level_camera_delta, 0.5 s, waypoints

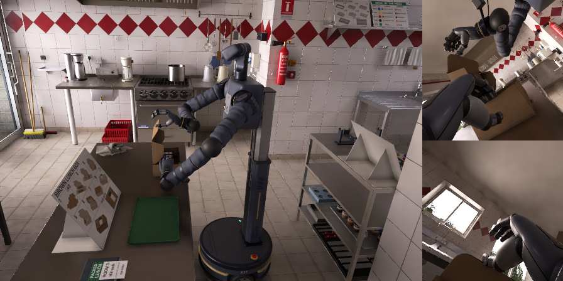R -295 544 1586, -93 33 -12, -33 -94 -5, 40, tips 15 21 124, 21 76 125, 4 76 125, -13 76 122, -27 79 109. L -212 794 1508, -12 56 82, 7 83 -55, 32, tips 15 -23 125, 21 -70 125, 4 -71 125, -13 -70 122, -28 -73 109. Base. Camera 1740, 1 38 93, 100 -3 0

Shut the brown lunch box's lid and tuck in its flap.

R520531502500500499507t500493500i500500500r500500500l500499500 L500508499498500499485t500500500i500501500m500514495r500500500l500500500 B500500500
